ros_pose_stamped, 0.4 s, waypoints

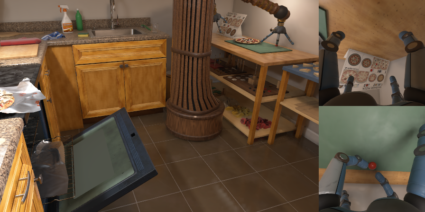R 773 -383 833, 0 -1 -100, 92 39 0, 36, tips 0 -28 163, 146 0 157, 0 28 163, -143 -1 160. L 686 302 947, 58 10 -81, -68 60 -42, 195, tips 0 110 179, 110 0 179, 0 -110 179, -110 0 179. Base. Camera -1848 -1466 1353, 61 66 -43, 74 -68 0
right_pose: {position: {x: 0.7732, y: -0.3826, z: 0.8331}, orientation: {x: 0.551, y: 0.835, z: -0.002, w: 0.003}}
right_gripper: {position: 0.0358}
right_thumb: {thumb_x: 0.0000, thumb_y: -0.0277, thumb_z: 0.1630}
right_index: {index_x: 0.1459, index_y: -0.0002, index_z: 0.1574}
right_middle: {middle_x: 0.0001, middle_y: 0.0277, middle_z: 0.1626}
right_ring: {ring_x: -0.1428, ring_y: -0.0014, ring_z: 0.1604}
left_pose: {position: {x: 0.6861, y: 0.3018, z: 0.9466}, orientation: {x: -0.438, y: 0.844, z: -0.093, w: 0.295}}
left_gripper: {position: 0.1954}
left_thumb: {thumb_x: 0.0000, thumb_y: 0.1098, thumb_z: 0.1788}
left_index: {index_x: 0.1097, index_y: 0.0000, index_z: 0.1789}
left_middle: {middle_x: 0.0000, middle_y: -0.1097, middle_z: 0.1788}
left_ring: {ring_x: -0.1098, ring_y: 0.0000, ring_z: 0.1788}
base: {forward: 0.0000, left: 0.0000, turn_left: 0.000}

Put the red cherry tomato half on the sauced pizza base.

right_pose: {position: {x: 0.7750, y: -0.3833, z: 0.8141}, orientation: {x: 0.544, y: 0.839, z: 0.002, w: 0.000}}
right_gripper: {position: 0.0254}
right_thumb: {thumb_x: 0.0000, thumb_y: -0.0226, thumb_z: 0.1630}
right_index: {index_x: 0.1460, index_y: -0.0002, index_z: 0.1574}
right_middle: {middle_x: 0.0001, middle_y: 0.0227, middle_z: 0.1626}
right_ring: {ring_x: -0.1467, ring_y: 0.0004, ring_z: 0.1571}
left_pose: {position: {x: 0.6864, y: 0.3020, z: 0.9462}, orientation: {x: -0.440, y: 0.843, z: -0.093, w: 0.294}}
base: {forward: 0.0001, left: 0.0000, turn_left: 0.001}
